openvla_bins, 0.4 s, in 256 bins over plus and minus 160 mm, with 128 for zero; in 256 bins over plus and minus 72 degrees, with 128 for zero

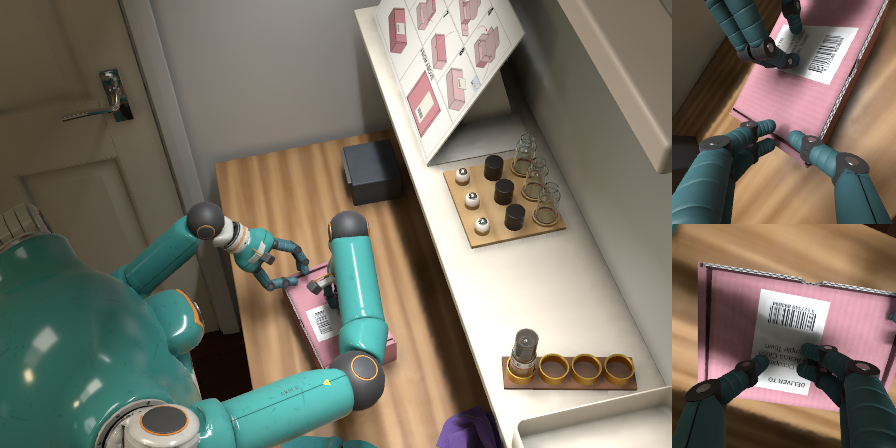R 19 167 1788, -2 67 75, -57 -62 54, 31, tips 0 -25 144, 12 26 147, -12 21 144. L -82 103 1844, 70 47 54, -54 84 -2, 13, tips 0 13 144, 12 -17 146, -12 -17 147. Base. Camera 1595, -6 -62 -79

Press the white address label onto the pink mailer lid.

108 136 122 128 131 132 74 128 128 128 128 128 128 128 128 128 128 128 128 128 128 128 61 128 132 128 128 128 128 128 128 128 128 128 128
